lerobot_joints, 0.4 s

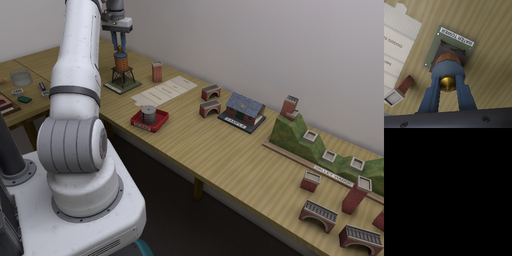R joints -62 48 62 0 71 -167, 381 598 979, -1 -1 -100, -75 67 0, 23. Torso joints 482. Base. Camera 24 -453 1430, 46 63 -63, 84 -55 6
{"j1.pos": -61.8, "j2.pos": 47.7, "j3.pos": 62.4, "j4.pos": 0.0, "j5.pos": 70.6, "j6.pos": -166.5, "grip.pos": 21, "t1.pos": 482.1, "forward.pos": 0.0, "left.pos": 0.0, "turn_left.pos": 0.0}

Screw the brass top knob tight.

{"j1.pos": -61.7, "j2.pos": 47.5, "j3.pos": 62.7, "j4.pos": 0.5, "j5.pos": 70.2, "j6.pos": -120.8, "grip.pos": 0, "t1.pos": 482.1, "forward.pos": -0.1, "left.pos": 0.0, "turn_left.pos": 0.0}
